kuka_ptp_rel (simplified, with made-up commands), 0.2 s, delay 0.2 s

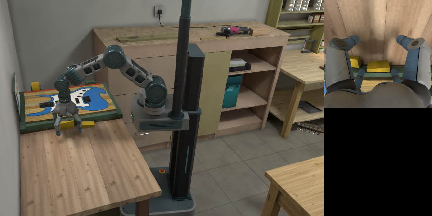R joints -89 91 43 84 7 52 23, 520 121 871, 1 -8 -100, 85 -52 5, 130, tips 0 -75 158, 75 0 158, 0 75 158, -74 0 158. Torso joints 592. Base. Camera 283 1530 1770, -16 -86 -49, -99 16 6

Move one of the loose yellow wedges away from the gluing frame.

PTP_REL {A1 0.25, A2 -0.06, A3 0.74, A4 0.11, A5 -0.13, A6 -0.86, A7 -0.02}
GRIP(122.1)
SET_thumb({thumb_x 0.0, thumb_y 2.1, thumb_z 0.0})
SET_index({index_x -2.2, index_y 0.0, index_z 0.0})
SET_middle({middle_x 0.0, middle_y -2.2, middle_z 0.0})
SET_ring({ring_x 2.2, ring_y 0.0, ring_z 0.0})
